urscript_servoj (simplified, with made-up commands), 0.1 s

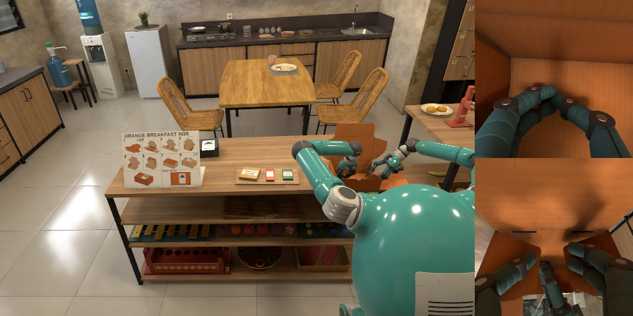R joints 96 59 -74 77 -50 59 20, 586 -82 838, -6 70 -71, -100 -8 1, 39, tips 0 -31 145, 12 25 146, -12 25 146. L joints 115 46 -90 92 -105 69 -15, 602 60 821, 34 -1 -94, -2 -100 0, 0, tips 0 5 145, 12 -5 146, -12 -3 144. Torso joints 388. Base. Camera -726 520 1813, 84 6 -54, 3 -100 -6
right: servoj([1.6790, 1.0272, -1.2846, 1.3427, -0.8730, 1.0318, 0.3441])
right: rq_move(177)
right: set_thumb([0.000, -0.031, 0.145])
right: set_index([0.012, 0.025, 0.146])
right: set_middle([-0.012, 0.025, 0.146])
left: servoj([2.0067, 0.8062, -1.5790, 1.6094, -1.8258, 1.1973, -0.2625])
left: rq_move(255)
left: set_thumb([0.000, 0.005, 0.145])
left: set_index([0.012, -0.005, 0.146])
left: set_middle([-0.012, -0.003, 0.144])
set_torso([0.388])
set_base([0.000, 0.000, 0.0000])

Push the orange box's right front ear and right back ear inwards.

right: servoj([1.7101, 0.9815, -1.3056, 1.3477, -0.9057, 0.9973, 0.4111])
right: rq_move(171)
right: set_thumb([0.000, -0.032, 0.145])
right: set_middle([-0.012, 0.026, 0.146])
left: servoj([1.9994, 0.8028, -1.5825, 1.6072, -1.8291, 1.1897, -0.2608])
left: set_thumb([0.000, 0.003, 0.144])
left: set_middle([-0.012, -0.003, 0.146])
set_base([0.000, 0.000, 0.0002])
